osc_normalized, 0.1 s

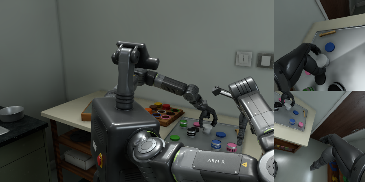R 416 -187 231, 0 0 -100, 94 34 0, 96, tips 15 -12 123, 21 106 124, 4 106 125, -13 107 122, -28 104 102. L 588 260 53, 0 0 -100, -100 3 0, 58, tips 15 -10 124, 24 -83 125, 7 -83 125, -10 -40 62, -22 -39 56. Base. Camera -221 -781 646, 34 89 -29, 93 -36 -1

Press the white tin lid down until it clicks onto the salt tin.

[0.000, 0.000, 0.000, 0.000, 0.000, 0.000, -1.00, 0.000, 0.000, 0.000, 0.000, 0.000, 0.000, 0.000, 0.000, 0.000, 0.000, 0.000, 0.000, 0.000, 0.000, 0.000, -0.053, -0.001, 0.046, 0.001, 0.059, -0.001, -0.23, 0.000, 0.000, 0.000, 0.000, 0.000, 0.000, 0.000, 0.000, 0.000, 0.000, 0.000, 0.000, 0.000, 0.000, 0.000, 0.000, 0.000, 0.000]
